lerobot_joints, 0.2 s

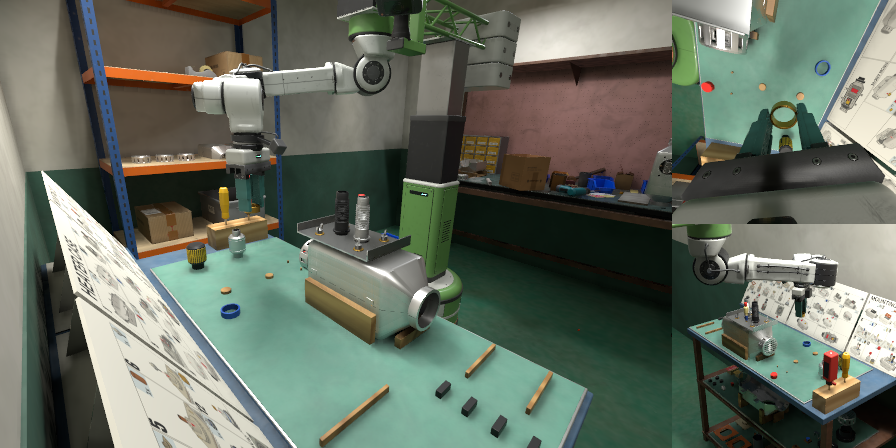R joints 38 84 -99 93 -97 81 -59, 802 85 226, 0 0 -100, 90 43 1, 36. Torso joints 507. Base. Camera 1141 735 407, -65 -70 -30, -74 67 2
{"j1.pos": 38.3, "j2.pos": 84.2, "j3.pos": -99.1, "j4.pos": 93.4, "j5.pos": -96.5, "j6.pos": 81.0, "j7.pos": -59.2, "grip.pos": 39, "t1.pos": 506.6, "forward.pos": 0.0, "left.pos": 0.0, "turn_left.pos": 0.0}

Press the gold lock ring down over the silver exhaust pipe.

{"j1.pos": 34.5, "j2.pos": 87.3, "j3.pos": -97.1, "j4.pos": 98.1, "j5.pos": -93.9, "j6.pos": 83.1, "j7.pos": -67.1, "grip.pos": 32, "t1.pos": 506.6, "forward.pos": 0.0, "left.pos": -0.1, "turn_left.pos": 0.0}
